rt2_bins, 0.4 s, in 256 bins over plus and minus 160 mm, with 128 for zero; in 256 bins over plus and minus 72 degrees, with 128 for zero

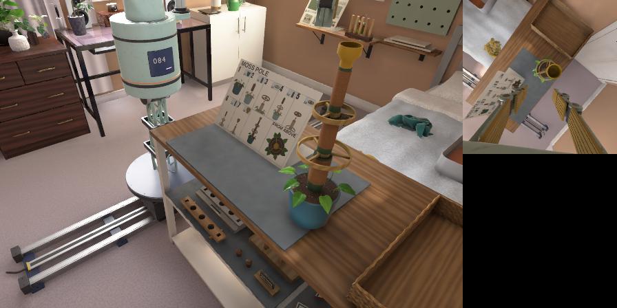R 975 -14 573, 1 0 -100, 50 -86 1, 72. Camera 1377 -596 698, -62 51 -60, 62 78 2

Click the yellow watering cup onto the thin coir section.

0 84 129 128 128 128 128 151
